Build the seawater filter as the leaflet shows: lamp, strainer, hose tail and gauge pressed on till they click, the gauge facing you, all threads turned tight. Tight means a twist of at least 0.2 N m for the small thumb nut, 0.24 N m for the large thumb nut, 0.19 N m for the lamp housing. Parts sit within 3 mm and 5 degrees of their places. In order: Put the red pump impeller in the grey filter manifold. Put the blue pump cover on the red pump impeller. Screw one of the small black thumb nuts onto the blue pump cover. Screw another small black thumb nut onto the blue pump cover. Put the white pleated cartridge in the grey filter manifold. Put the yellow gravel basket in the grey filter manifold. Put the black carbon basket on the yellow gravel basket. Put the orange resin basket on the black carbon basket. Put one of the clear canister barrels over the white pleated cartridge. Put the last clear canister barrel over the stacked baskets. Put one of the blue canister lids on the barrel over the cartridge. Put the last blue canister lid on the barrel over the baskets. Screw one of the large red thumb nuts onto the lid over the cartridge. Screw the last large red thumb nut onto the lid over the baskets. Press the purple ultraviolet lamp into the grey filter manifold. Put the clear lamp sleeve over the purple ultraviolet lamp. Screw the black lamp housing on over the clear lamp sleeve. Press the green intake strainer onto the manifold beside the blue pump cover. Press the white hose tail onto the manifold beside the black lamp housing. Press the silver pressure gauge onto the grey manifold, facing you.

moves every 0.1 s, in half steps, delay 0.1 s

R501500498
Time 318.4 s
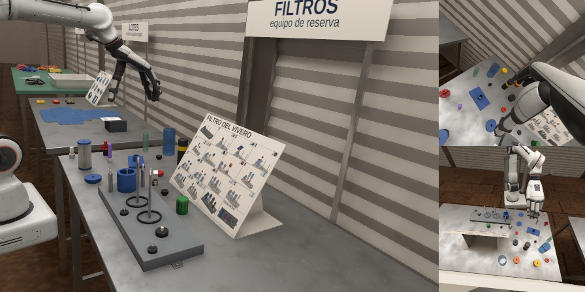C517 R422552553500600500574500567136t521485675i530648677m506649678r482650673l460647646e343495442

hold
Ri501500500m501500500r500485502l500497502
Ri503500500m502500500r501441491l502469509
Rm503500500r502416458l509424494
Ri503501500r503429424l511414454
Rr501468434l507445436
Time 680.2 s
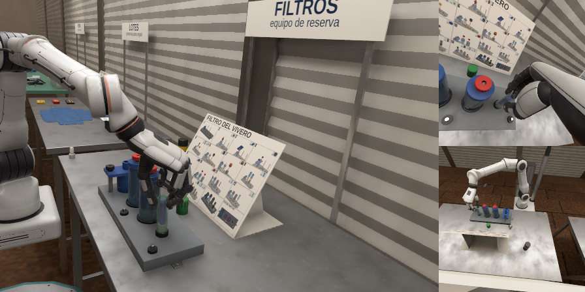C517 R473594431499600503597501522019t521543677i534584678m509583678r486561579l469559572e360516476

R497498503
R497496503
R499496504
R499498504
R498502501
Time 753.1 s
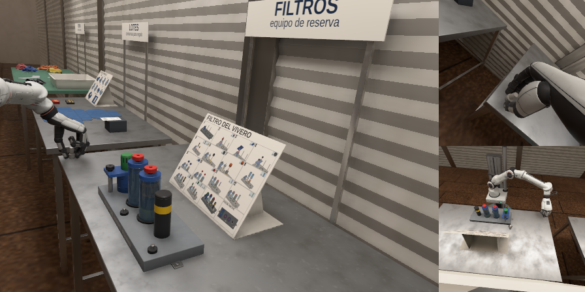C517 R353621573500600500574500567018t521547677i534585679m509586678r486557594l470556585e349548445

Rt501510497i499495498m500496498r500500498l500500498
Rt502519494i498493497m500494497r500500496l501500496
Rt502523492i498490496m499491496r500500496
Rt502521493r500500496l501501496
Ri498489496m499490496r500500496l501501496
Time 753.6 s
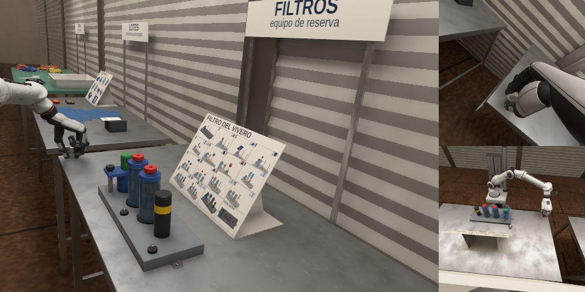C517 R353621573500600500574500567014t521549676i534583678m509585678r486557590l470556581e349548445

Rr500500496
Rr500501496l500501497
Rr500501496l500501497
R501494496
R505476489r499501496l500501497
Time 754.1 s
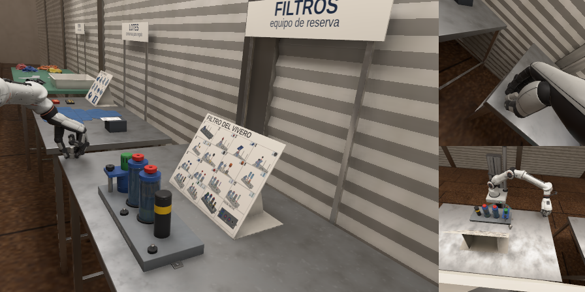C517 R353621573501600500574500567013t521549676i534583678m508584678r486558584l470558576e349548445

R510458478500502500500
R526450451502504501500
R540456426500506500500r500502499l500501499
R546458411500508500500
R547462409498508499500
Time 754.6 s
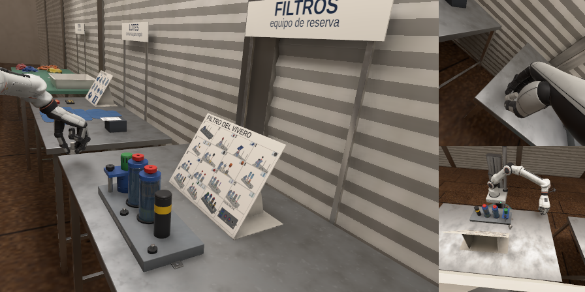C517 R358612563500600501576499565013t521549676i534583678m508584678r486559580l469559573e352537435

R549464408498510499500r499502499
R549468408498512501500
R550466406496512501500
R549464408496510499500
R549466408496512499500
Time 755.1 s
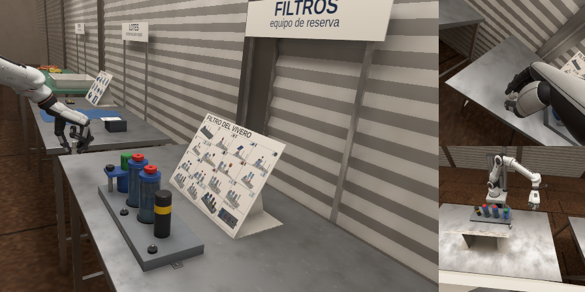C517 R371603539500600502581499558013t521549676i534583678m508584678r485561580l469560572e357521413

R547468407496514499500
R552468407496514499500
R551466409498512499500
R553468409498512499500
R555470410496514499500
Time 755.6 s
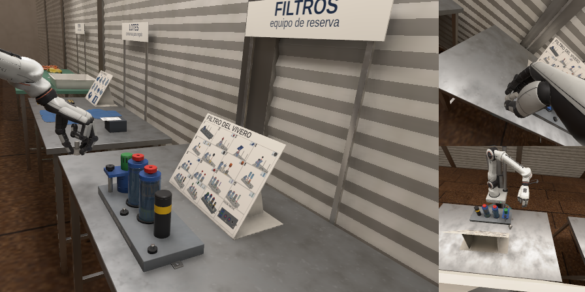C517 R384595514500600502587499549013t521549676i534583678m508584678r485561580l469560572e361514390

R556472412496514499500
R557474410496514499500
R559476411496512499500
R560476413496512499500
R563478412498512499500
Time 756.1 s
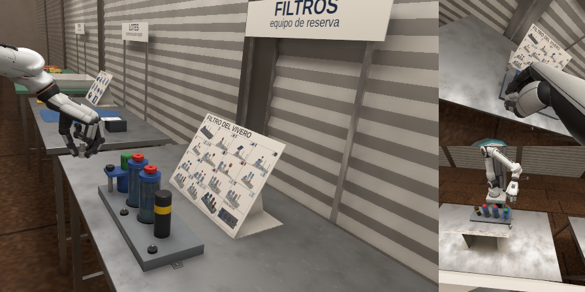C517 R400588490500600502593500538013t521549676i534583678m508584678r485561580l469560572e361513369

R565480412498512499500
R566482413496512499500
R567484417497512497500
R572486416499510498500
R573488419498508499500
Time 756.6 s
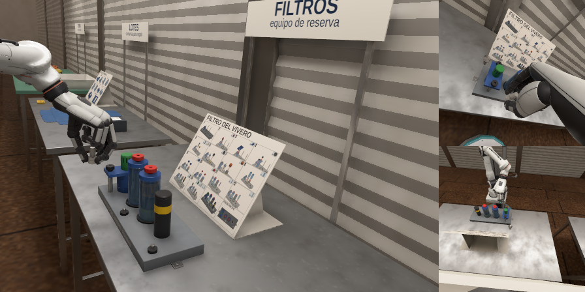C517 R417583466499600501596500528013t521549676i534583678m508584678r485561579l469560572e355515354

R575490420496508499500
R577494420497508497500
R576496422
R578496424
R578498424
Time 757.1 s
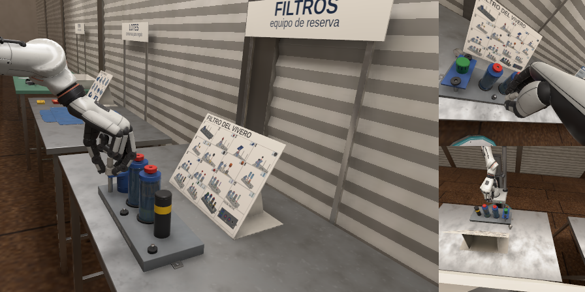C517 R437581445499600501598501522013t521549676i534583678m508584678r485561580l469560572e343518351

R580500423
R580500423
R580504423
R575522428
R569544434
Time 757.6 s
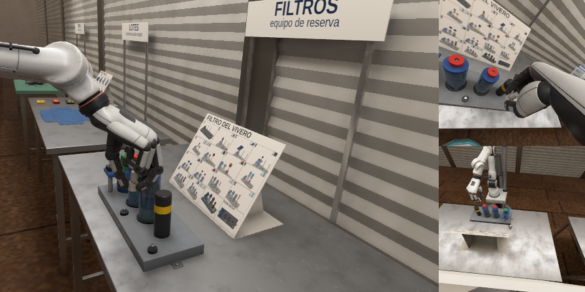C517 R457582424499600501598501522013t521549676i534583678m508584678r485561580l469560572e337517361

R552564450
R535578466
R518574482
R509562492
R503546497
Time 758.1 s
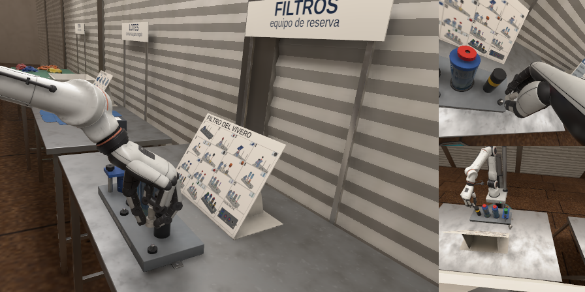C517 R469598413499600500598501522013t521549676i534583678m508584678r485561580l469560572e343515368

R501532498
R500516500
hold
hold
hold
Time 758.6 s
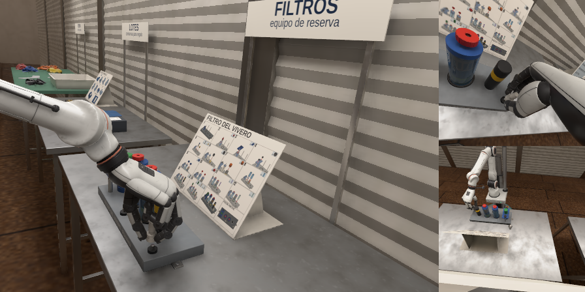C517 R470606413500600500598500522013t521549676i534583678m508584678r485561580l469560572e344514369

hold
hold
hold
R502500501t504520494i497488496
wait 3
R500502500
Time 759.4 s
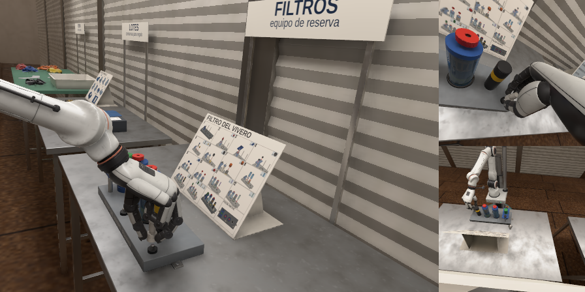C517 R470606413500600500598500522014t522549676i533583678m508584677r485561580l469560572e345514369

R499506502501500498500
R501508504499500496500
R501508504
R499510502499500498500
R500510500
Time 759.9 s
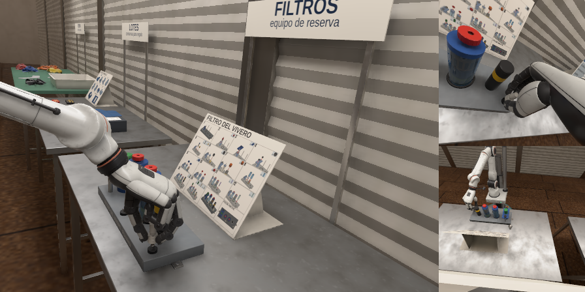C517 R470608414502600499598498522014t522549676i533583678m508584677r485561580l469560572e345514369

R500510500t502520493i498488496m500491496
R500510500
R500510500
R500510500
R498512499
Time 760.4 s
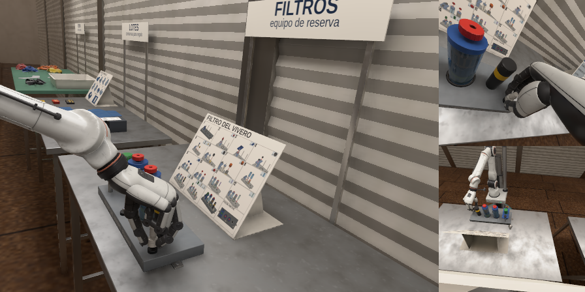C517 R470610414503600499598497522013t522548676i533583678m508584677r485561580l469560572e346514369

R500498500
hold
R500496500
hold
hold
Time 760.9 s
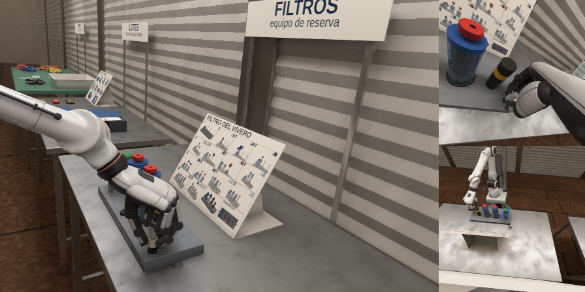C517 R470610414503600499598498522014t521548676i533583678m508584677r485561580l469560572e346514369

hold
R498492499
R498484499
R500484500
R500488500
hold
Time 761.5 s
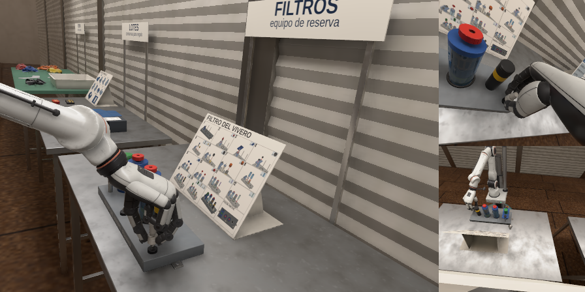C517 R470608414503600499598498522014t521548676i533583678m508584677r485561580l469560572e345514368

hold
hold
R502496499501500502500
R503494497503500505500
hold
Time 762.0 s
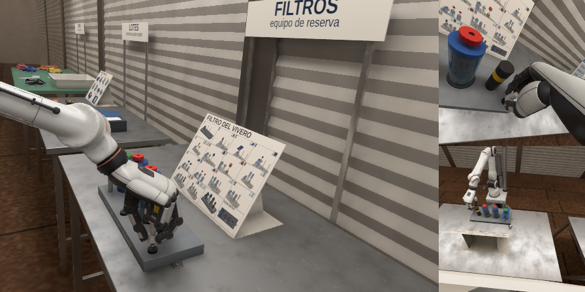C517 R470607414502600499598498522014t521548676i533583678m508584677r485561580l469560572e345514369

R501498498501500502500
hold
hold
Rt501520494
hold
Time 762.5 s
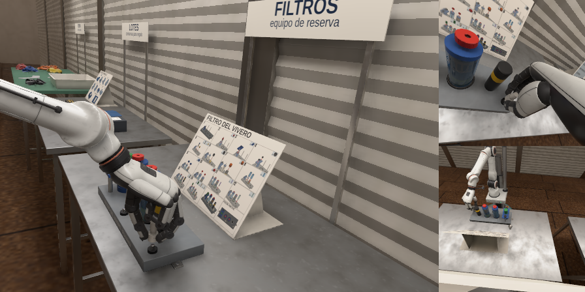C517 R470607414500600500598500522014t521548676i533583678m508584677r485561580l469560572e346514369

hold
R500502500
R498506499501500498500
R496510499501500496500
R497510497
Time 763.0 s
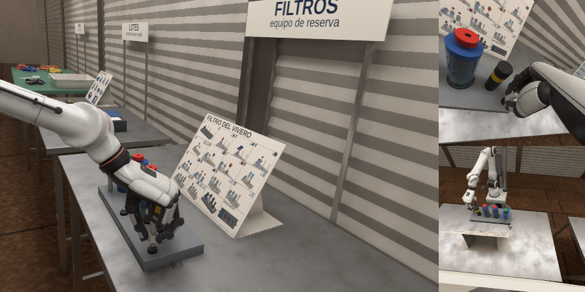C517 R470607414500600500598500522014t521548676i533583678m508584677r485561580l469560572e345514369

R499510498
R500510500
R500510500
R500510500
R501510498
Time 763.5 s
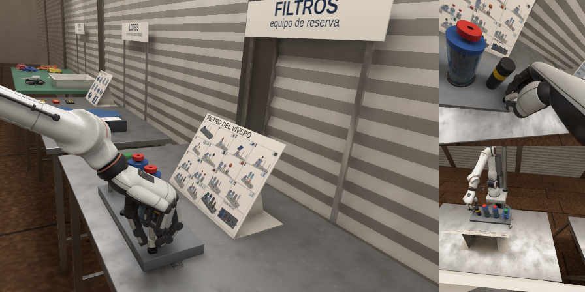C517 R470610413502600501598498522014t521548676i533583678m508584677r485561580l469560572e345514369

R498512499
R498508499
hold
hold
R500506500t504525491i498487495m500489495
R500512500t504526491i498486495
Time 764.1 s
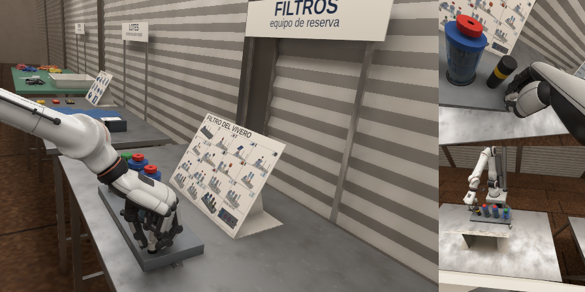C517 R470612413502600501598498522014t520548676i533583678m508584677r485561580l469560572e346514369

R498518499t504527491
R498520499
R498520499
R498520499
R498522499
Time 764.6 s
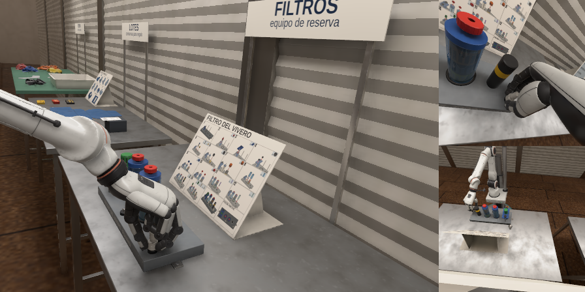C517 R470613414502600501598497522012t521549676i534581677m509583676r485561580l469560572e347514369

hold
R498520499
R498522499
hold
R498522499
